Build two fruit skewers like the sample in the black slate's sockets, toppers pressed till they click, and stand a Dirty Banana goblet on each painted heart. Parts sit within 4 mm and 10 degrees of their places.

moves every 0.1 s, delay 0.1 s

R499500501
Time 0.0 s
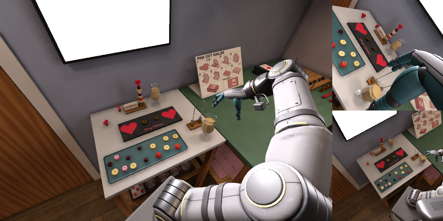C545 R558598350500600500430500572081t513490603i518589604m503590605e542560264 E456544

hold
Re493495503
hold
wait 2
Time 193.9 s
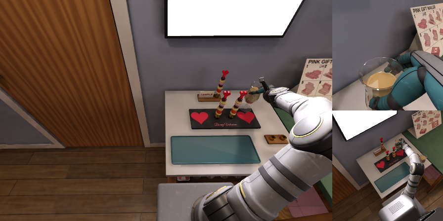C548 R609627400468570564589499545052t512507604i517571605m503573605e572561291 E499550

R505516483500507500500
R502514492
R500509497
hold
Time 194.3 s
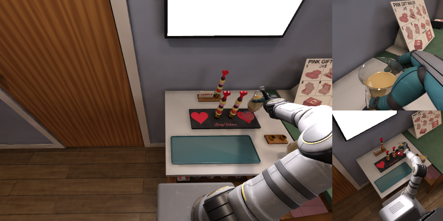C550 R614634381479570568595499531052t512507604i517571605m503573605e574560279 E499550

hold
hold
R500501498
R500502497
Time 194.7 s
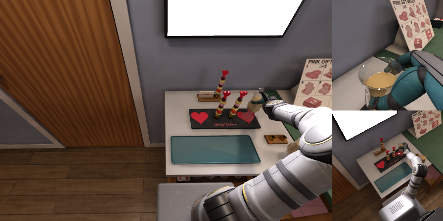C548 R612635390478570568595499532052t512507604i517571605m503573605e574560287 E499550

R500503497
R500502499
R500502500t504517498
R500502500t503513499i500492499m500495499
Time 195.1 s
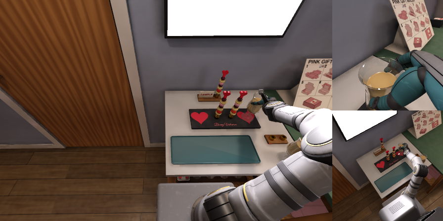C548 R612636389477570568595499532052t512507604i517571605m503573605e575561287 E499550

Rt501504500i500497500m500498500
Rt499500500i500501500m500501500
Rt499499500i500501500m500502500
Rt499499500i500502500m500502500
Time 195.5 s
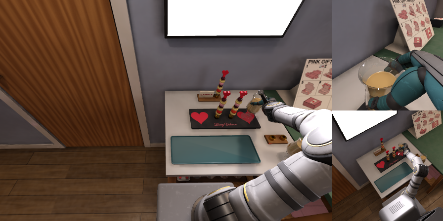C550 R614637380479570568595499531054t513506604i517572605m503573605e576562279 E499550

Rt499498500i500502500m500503500
Rt499494500i500506500m500506500
Rt500494500i500506500
hold
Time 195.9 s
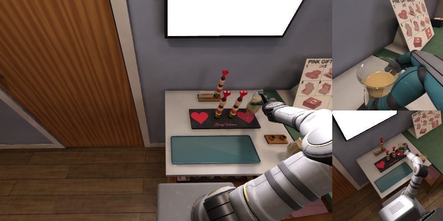C549 R614637380479570568595499531060t512504605i517575605m503577605e576562279 E499550

hold
Rm501500500
hold
hold
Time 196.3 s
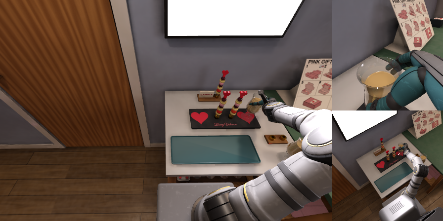C549 R614637380479570568595499531068t512499604i517579605m503580605e576562279 E499550

R502491491499502500500t500494500i500506500m500505500
R505482481499503501500i500505500m500506500
R508473467499503501500i500505500
R509472458499503501500
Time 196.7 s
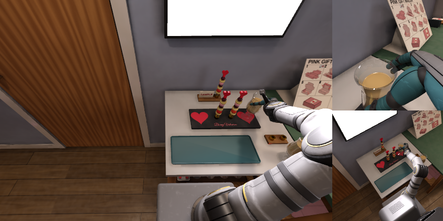C548 R613634386479571567595500531077t512494605i517584605m504583605e573559285 E499550

R508477458499507500500
R505484464500512500500
R502491470500517500500
R501493469500520500500
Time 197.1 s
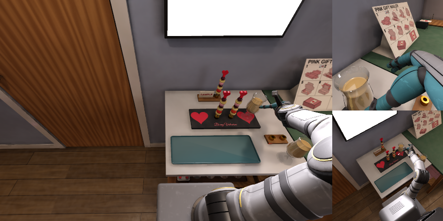C549 R618626364485571569598500521080t512493604i517586605m504586605e565553268 E499550

R501494464499522500500
R501494459499524500500
R501495456500524500500
R502496455500524500500
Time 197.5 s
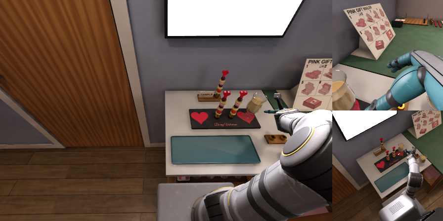C549 R619624352502571571600500496080t512493604i517586605m504586605e550548269 E499550

R502497455499524500500
R502498457499524500500
R502499461499524500500
R502500466499523500500
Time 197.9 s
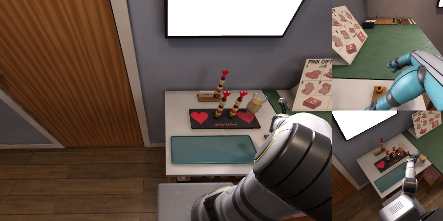C549 R620622339520570568596500472080t512493604i517586605m504586605e539546266 E499550

R504502470499522500500
R507505473499521500500
R514510471499521500500
R519515470499521500500
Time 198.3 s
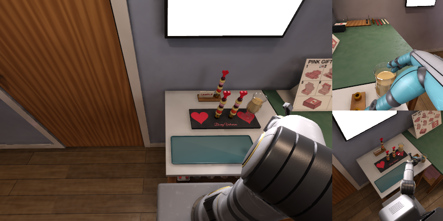C549 R622622325539571559583500444080t512493604i517586605m504586605e535546265 E499550

R521518474500519500500
R518516481500516500500
R512511490500510500500
hold
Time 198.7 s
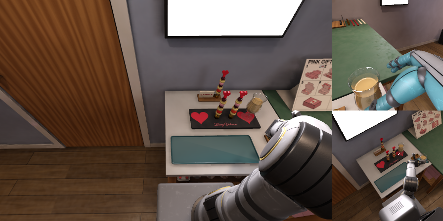C549 R629628315552571548568500427080t512493604i517586605m504586605e543547268 E499550

hold
hold
hold
R505507505
R510513509
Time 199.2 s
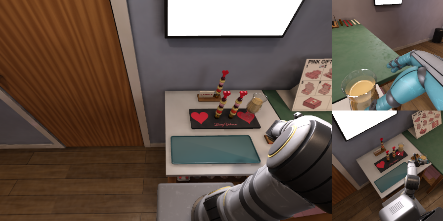C549 R630629314554571546565500424080t512493604i517586605m504586605e546547268 E499550

R515519513
R516520513
R515519513
R513517512t501503500i500499500m500497500
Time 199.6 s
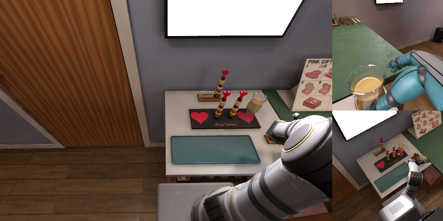C549 R634635317553571546565500424080t512493604i517586605m504586605e555549271 E499550

R510513510t501505500i500493500m500495500
R508510507t500505500i500490500m500495500
R505506504t500504500i500496500m500495500
R502503502t500505500i500497500m500495500
